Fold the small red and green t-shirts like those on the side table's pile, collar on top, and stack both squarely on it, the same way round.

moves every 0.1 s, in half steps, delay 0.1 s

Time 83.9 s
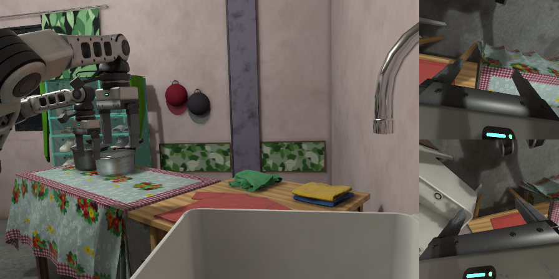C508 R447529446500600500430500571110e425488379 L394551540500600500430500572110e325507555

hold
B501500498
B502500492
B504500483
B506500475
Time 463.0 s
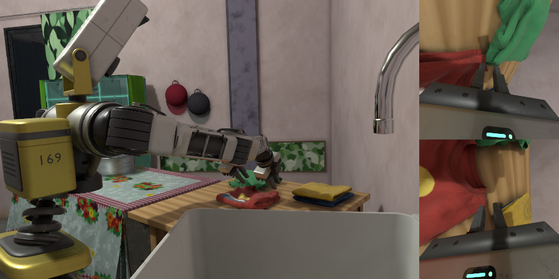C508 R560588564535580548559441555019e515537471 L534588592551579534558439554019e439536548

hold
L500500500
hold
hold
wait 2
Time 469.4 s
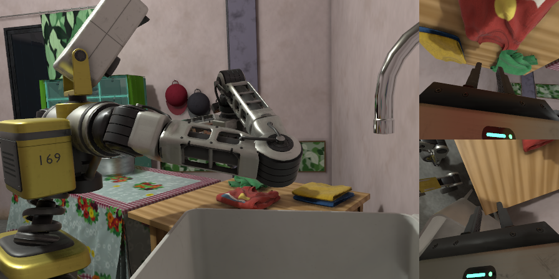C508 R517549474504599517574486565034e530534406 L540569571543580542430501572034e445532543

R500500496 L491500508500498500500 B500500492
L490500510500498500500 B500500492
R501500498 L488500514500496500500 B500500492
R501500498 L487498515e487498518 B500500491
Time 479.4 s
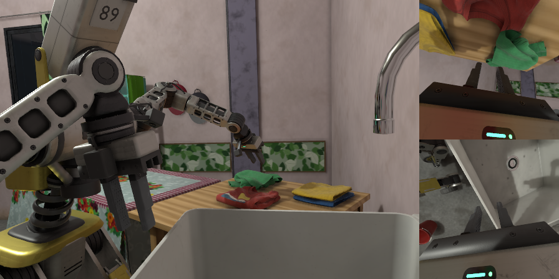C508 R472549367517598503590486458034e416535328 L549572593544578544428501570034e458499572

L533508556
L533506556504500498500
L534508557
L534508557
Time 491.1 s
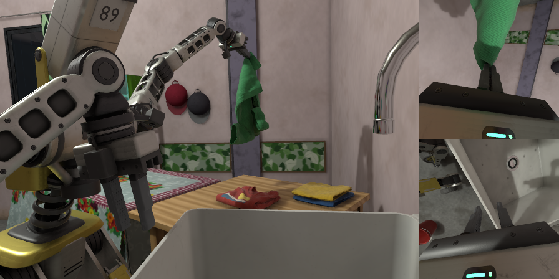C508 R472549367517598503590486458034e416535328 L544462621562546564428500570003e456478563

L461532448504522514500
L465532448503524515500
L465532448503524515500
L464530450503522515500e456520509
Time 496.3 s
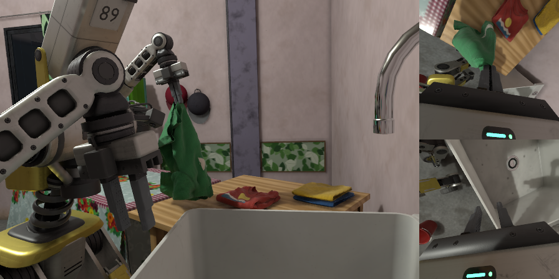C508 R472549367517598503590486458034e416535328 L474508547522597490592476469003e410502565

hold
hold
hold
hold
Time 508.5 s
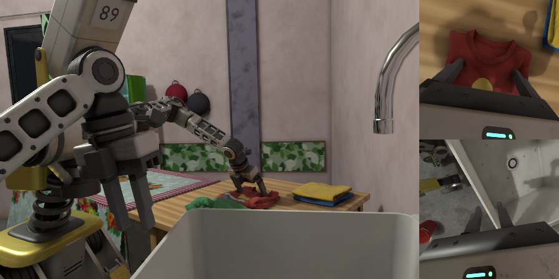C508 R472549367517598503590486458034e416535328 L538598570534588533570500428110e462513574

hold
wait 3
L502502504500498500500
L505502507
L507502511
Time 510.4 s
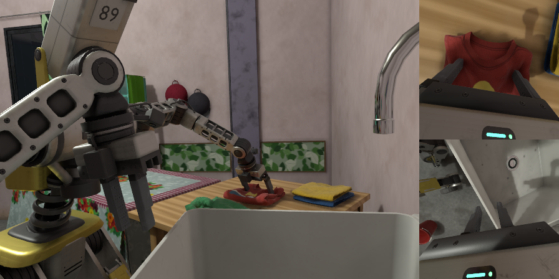C508 R472549367517598503590486458034e416535328 L547600583534588534571500430110e467515572

hold
hold
hold
L501504505
L506504510
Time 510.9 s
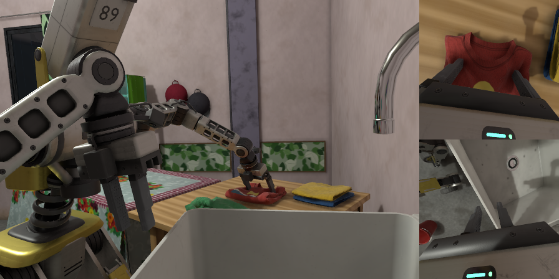C508 R472549367517598503590486458034e416535328 L549600586534588534571500430110e468516572

L508504514
L509504517
L510504519
L513504521503498499500
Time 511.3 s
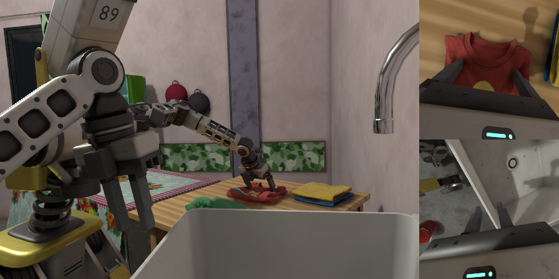C508 R472549367517598503590486458034e416535328 L550600588534588534571500430110e469516572

L517504526
L518504529
L519504532
L521504531499498502500
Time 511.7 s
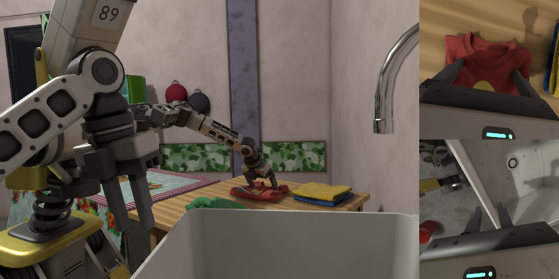C508 R472549367517598503590486458034e416535328 L554600594534587535572500430110e472518571

L523504532
L523504532
L520504533
L521504531
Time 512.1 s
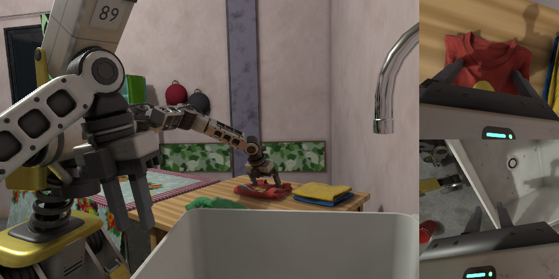C508 R472549367517598503590486458034e416535328 L558600600533588534572500431110e476521569

L519504527502498501500
L517504523
L514504520
L511506518
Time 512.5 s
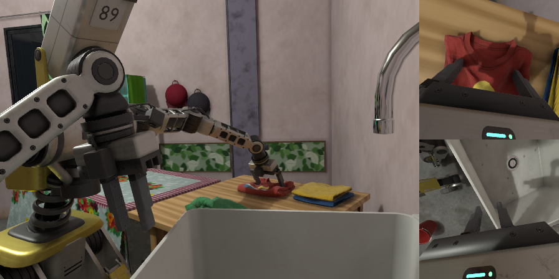C508 R472549367517598503590486458034e416535328 L562600606533588535573500431110e481524566

L508504514
L507504511
L506504510
hold
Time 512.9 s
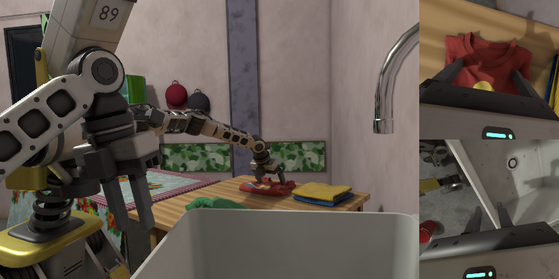C508 R472549367517598503590486458034e416535328 L564600609533588535573500431110e484526564

hold
hold
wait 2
L501506505
L502506508
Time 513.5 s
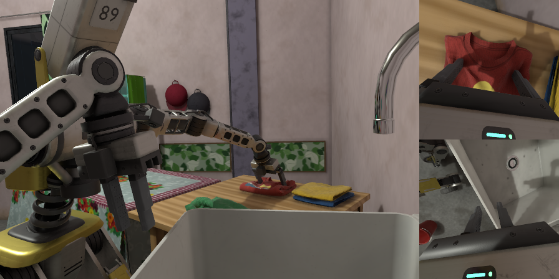C508 R472549367517598503590486458034e416535328 L565600610533588535573500431110e485526564

L501504510
L501504510
L501506510
L500504507
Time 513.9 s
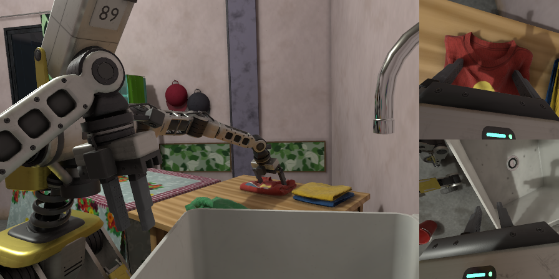C508 R472549367517598503590486458034e416535328 L565600612533588535573500432110e486527563

L500504504
hold
hold
L500478500502500501497
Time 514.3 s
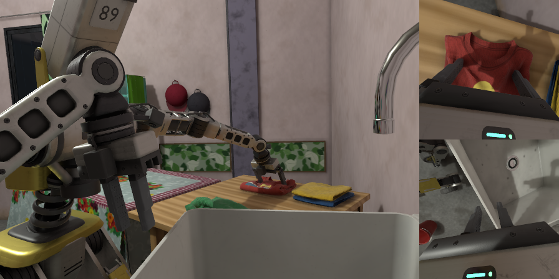C508 R472549367517598503590486458034e416535328 L565600612533588535573500431110e487528563

L499458497502500501493
L499448495503498499500
L500452493503498499496
L502462492
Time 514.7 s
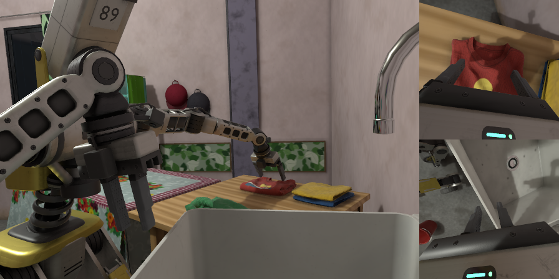C508 R472549367517598503590486458034e416535328 L565592611533587536573501432099e483524565

L503474490500500500490
L505482487503500499500
L506488482503500499489
L509492480503500499500
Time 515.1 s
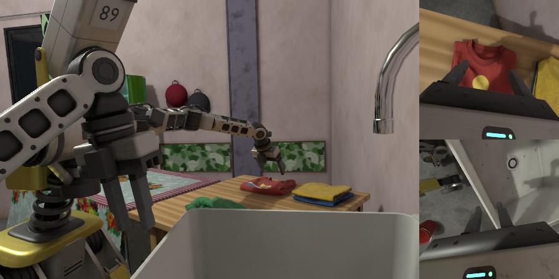C508 R472549367517598503590486458034e416535328 L566586609533586538573502432078e481522566

L511494476503500499490
L514496471502500501500
L516496468502500501489
L521498464504500500500
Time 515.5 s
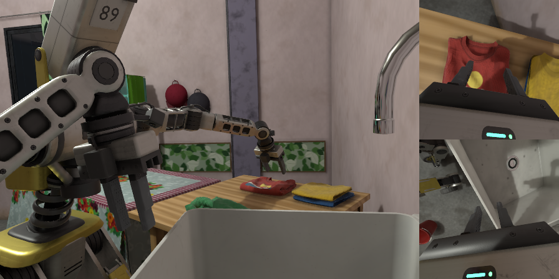C508 R472549367517598503590486458034e416535328 L568585603533586539573503432057e481522566

L523498460504498500489
L525498457
L524498458502500501500
L515500474
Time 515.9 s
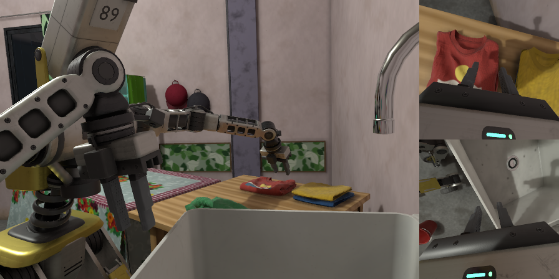C508 R472549367517598503590486458034e416535328 L574584594532585542574505433046e486523564

hold
hold
hold
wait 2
L504516500
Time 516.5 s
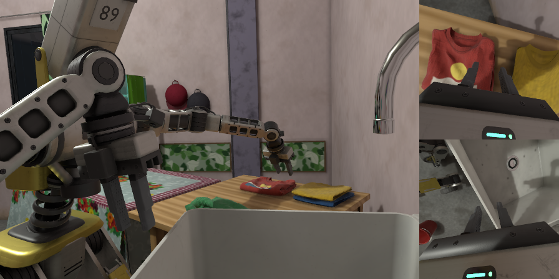C508 R472549367517598503590486458034e416535328 L575584592532585542574505433046e486524563

L506532501
L507540500501498503500
L504536500
L505532499
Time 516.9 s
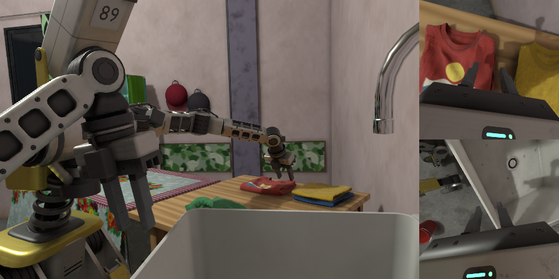C508 R472549367517598503590486458034e416535328 L576591593531585542574506433046e489526561

L503528502
L503528499
L500526500
L500522500502500501500
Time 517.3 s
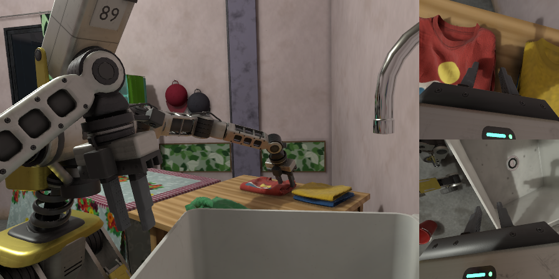C508 R472549367517598503590486458034e416535328 L576598593531585542574506434046e492529558

L502520501
L502512501
L500504500
hold
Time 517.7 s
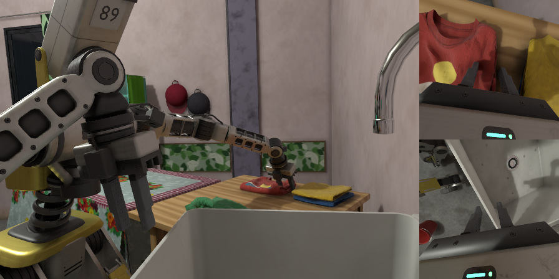C508 R472549367517598503590486458034e416535328 L577600593531585543574507434046e493530557

hold
L500502500
L500504500
L500506500
L500506500
hold
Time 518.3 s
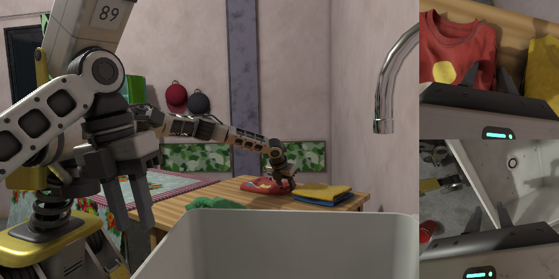C508 R472549367517598503590486458034e416535328 L577601593531585543574507434046e493530557

L500506500
hold
L500506500
hold
L500508500
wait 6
L497506501
L495508504497500501495
L494508506
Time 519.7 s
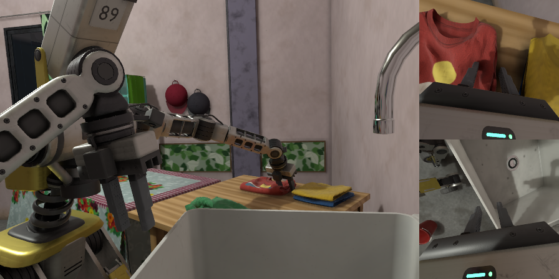C508 R472549367517598503590486458034e416535328 L576601593531585543574507434044e493531557

L495506504498500499495
L494508506500500500500
L494508506499500502495
L493508505
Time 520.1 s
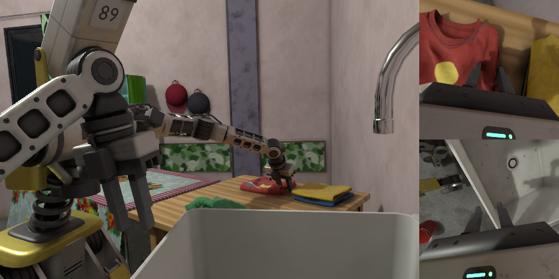C508 R472549367517598503590486458034e416535328 L575601594531585543574507433031e492530558

L493508505500500500494
L493508508
L494510506499500502495
L493508505
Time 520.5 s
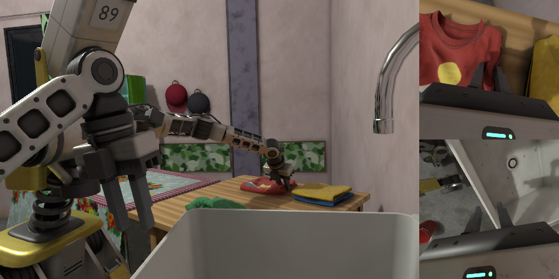C508 R472549367517598503590486458034e416535328 L574601595531585544574507433020e491530559

L493510505497500501494
L493510508
L495510504499500502493
L495508504501498503493
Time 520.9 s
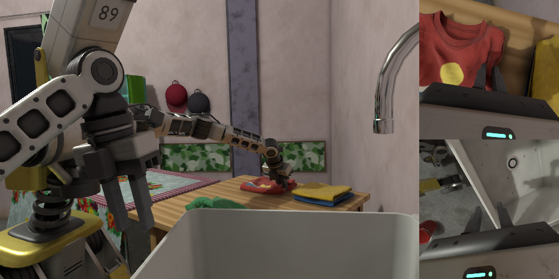C508 R472549367517598503590486458034e416535328 L574601596531585543574506433007e490529560

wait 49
L496508502
hold
hold
hold
hold
hold
hold
L498506503
L496500502498500499500
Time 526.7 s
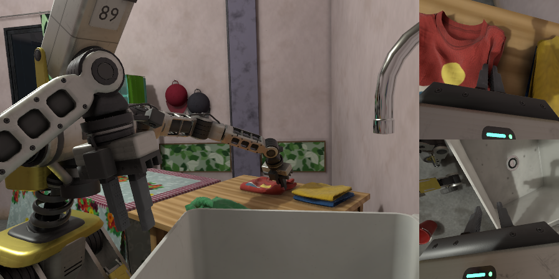C508 R472549367517598503590486458034e416535328 L573601596531585543574507434007e490529560

L496490502
L495476504497500498500
L499464502498500496500
L498460503498500496500
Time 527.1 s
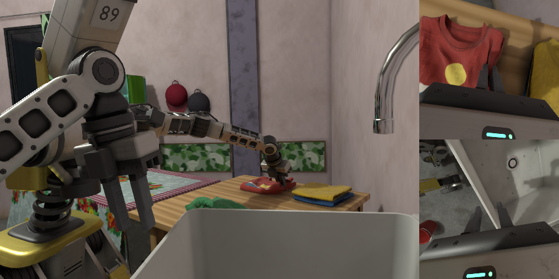C508 R472549367517599503590486458034e416535328 L573597596532585542575505433007e488528561

L500460500
L500464500498500496500
L502466497
L505468496498500496500
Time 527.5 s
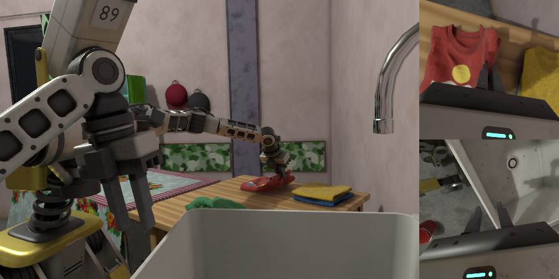C508 R472549367517598503590486458034e416535328 L573589596534585541575502433007e485525564

L508470493497502494500
L508470493497500494500
L509470492499500495500
L514470487498500496500
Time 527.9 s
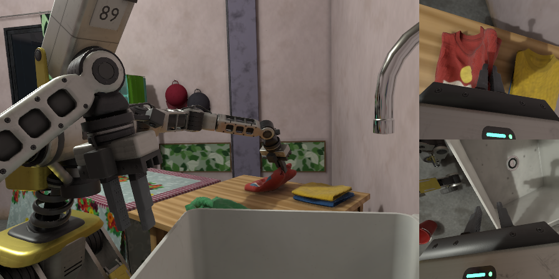C508 R472549367517598503590486458034e416535328 L574582595537584539574498433007e483523565

L513472489498500496500
L508484493498500496500
hold
hold
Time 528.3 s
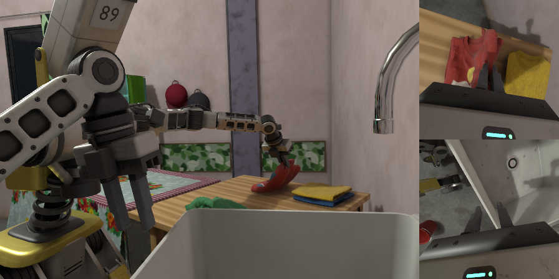C508 R472549367517598503590486458034e416535328 L576578593540584537574495433007e483522565

hold
L500500500
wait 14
L507498495
L514496487503500499500
L519496483
L519494483502500497500
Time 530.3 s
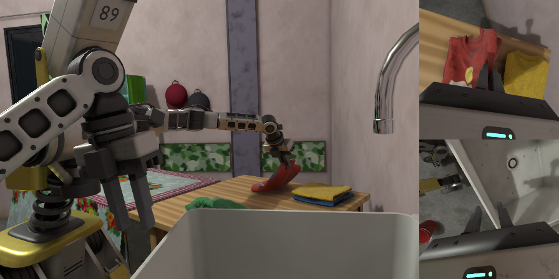C508 R472549367517598503590486458034e416535328 L578577592540584538574495433007e485523564

L520494481502500497500
L524492479502500497500
L527492477502500497500
L528492475503500495500
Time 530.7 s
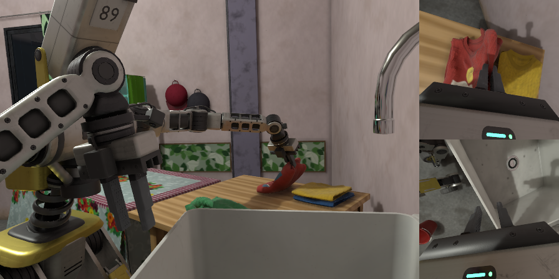C508 R472549367517598503590486458034e416535328 L582576588541582539574495433007e488524562

L528492475
L529492473502500497500
L530492471503500495500
L529492473503500495500
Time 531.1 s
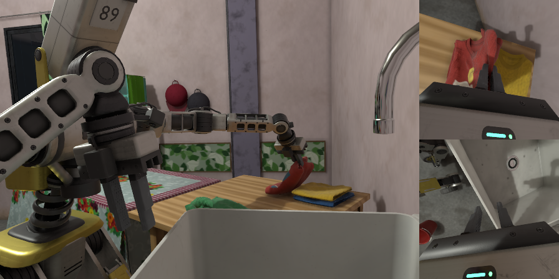C508 R472549367517598503590486458034e416535328 L589574582544580540574494433007e493525558

L527492477502500497500
L524494479500500496500
L523494481500500496500
L519494483500498496500
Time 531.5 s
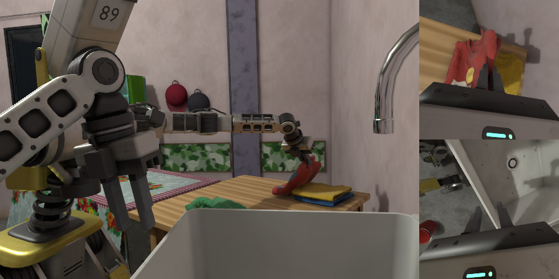C508 R472549367517598503590486458034e416535328 L594573576546578542574492433007e497526554

L518496485500500496500
L516496488500500496500
L509498492
hold
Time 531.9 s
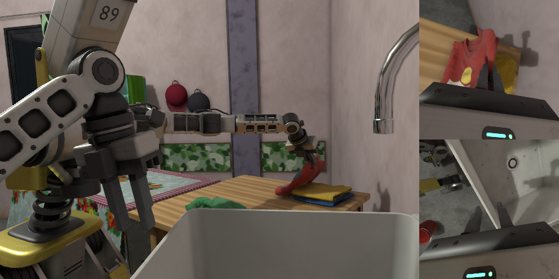C508 R472549367517598503590486458034e416535328 L598572573548577542574490433007e500527551

hold
hold
hold
hold
